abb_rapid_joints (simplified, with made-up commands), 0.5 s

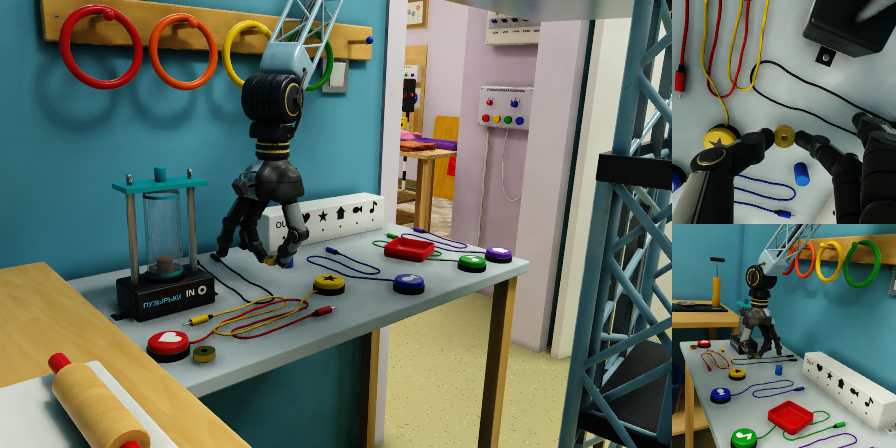R joints 19 81 38 118 68 -41 -84, 509 149 60, 1 0 -100, 99 15 1, 23, tips 0 -24 175, 30 95 177, 0 23 178, -30 95 177. Torso joints 774. Camera -216 812 370, 63 -73 -25, -75 -66 3
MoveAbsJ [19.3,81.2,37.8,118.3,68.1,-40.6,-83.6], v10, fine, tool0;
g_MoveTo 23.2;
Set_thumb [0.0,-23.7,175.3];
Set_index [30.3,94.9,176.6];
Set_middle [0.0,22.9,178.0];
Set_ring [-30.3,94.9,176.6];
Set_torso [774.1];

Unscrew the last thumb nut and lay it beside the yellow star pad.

MoveAbsJ [19.3,85.0,36.3,115.9,64.5,-40.6,-81.5], v80, fine, tool0;
g_MoveTo 8.4;
Set_thumb [0.0,-9.4,170.7];
Set_index [30.3,94.8,176.6];
Set_middle [0.0,0.0,169.1];
